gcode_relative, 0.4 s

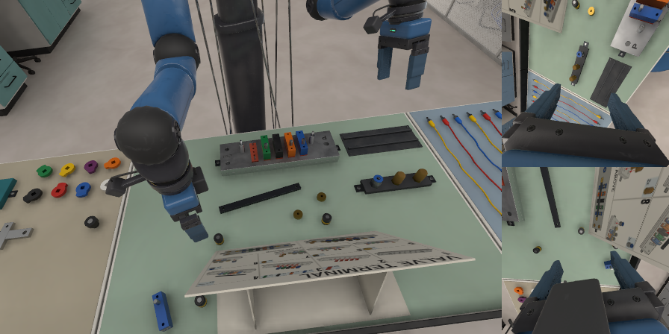R 541 -328 208, -1 0 -100, 100 2 -1, 92. L 426 216 276, 34 0 -94, -94 9 -34, 88. Base. Camera 807 -270 659, -58 16 -80, 35 93 -7

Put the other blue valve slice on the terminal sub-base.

T1 G91 G1 X58.1 Y-80.0 Z29.4 A-0.2 B0.0 C2.2 S91.7
T2 G91 G1 X-0.3 Y0.3 Z0.2
